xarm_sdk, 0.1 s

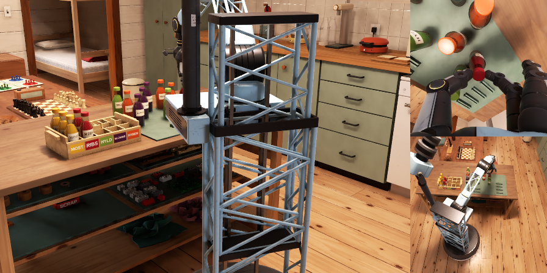R 902 -26 966, 7 -3 -100, 93 -36 8, 22, tips 0 -24 175, 30 100 174, 0 22 177, -30 95 177. Base. Camera -1354 562 1464, 90 -28 -33, -30 -96 0
arm.set_servo_cartesian([902.2, -25.7, 966.0, 175.5, 0.2, 68.8])
arm.set_gripper_position(124)
arm.move_thumb(0.0, -23.5, 175.1)
arm.move_index(30.3, 100.2, 174.5)
arm.move_middle(0.0, 22.0, 177.1)
arm.move_ring(-30.3, 94.6, 176.6)
base.move(0.0, 0.0, 0.0)

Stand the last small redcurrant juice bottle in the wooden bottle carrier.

arm.set_servo_cartesian([901.4, -23.9, 991.8, 175.5, 0.1, 68.8])
arm.set_gripper_position(42)
arm.move_thumb(0.0, -7.4, 168.7)
arm.move_index(30.3, 98.8, 175.2)
arm.move_middle(0.0, -3.4, 166.5)
arm.move_ring(-30.3, 94.4, 176.7)
base.move(0.1, 0.0, 0.0)
